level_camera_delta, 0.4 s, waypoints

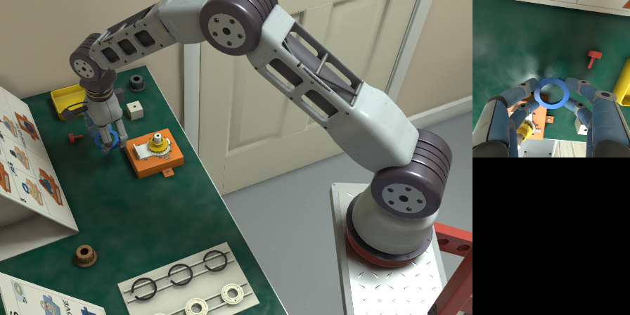R -238 1109 959, 0 100 0, -57 0 82, 41, tips 19 -27 146, 18 29 146, -18 29 146, -18 -27 146. Camera 1165, 5 77 64, 100 -6 0

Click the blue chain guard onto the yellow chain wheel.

R527471500499422499485t499519494i500473491m500473491r500525492
